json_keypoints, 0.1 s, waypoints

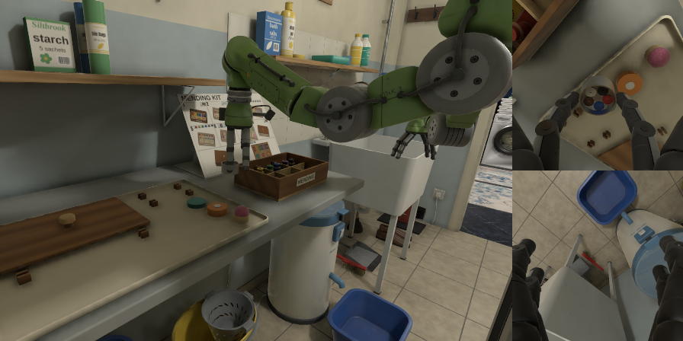R 292 -584 61, 0 0 -100, 68 73 0, 126, tips 18 -74 147, 18 74 147, -18 74 147, -18 -74 147. L 526 186 122, 0 0 -100, -72 69 0, 126, tips 18 104 128, 18 -103 128, -18 -29 155, -18 30 156. Base. Camera 7 698 331, 63 -71 -31, -74 -67 5
{"right": {"points": [291.7, -584.4, 181.5, 241.6, -637.3, 61.3, 341.6, -530.8, 61.6], "thumb": [18.4, -73.8, 146.7], "index": [18.4, 73.7, 146.7], "middle": [-18.4, 73.7, 146.7], "ring": [-18.4, -73.7, 146.7]}, "left": {"points": [525.6, 185.9, 242.0, 473.3, 236.9, 122.0, 578.9, 135.9, 122.0], "thumb": [18.4, 103.8, 128.1], "index": [18.4, -103.3, 128.3], "middle": [-18.4, -28.7, 154.5], "ring": [-18.4, 30.0, 156.0]}, "base": [0.0, 0.0, 0.000]}

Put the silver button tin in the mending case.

{"right": {"points": [291.6, -583.9, 181.7, 241.8, -637.2, 61.6, 341.2, -530.1, 61.8]}, "left": {"points": [516.5, 151.5, 241.5, 464.3, 203.6, 121.9, 567.5, 100.3, 121.1], "thumb": [18.4, 104.2, 128.0], "middle": [-18.4, -23.4, 153.3], "ring": [-18.4, 24.3, 155.6]}, "base": [0.8, 0.2, 0.001]}
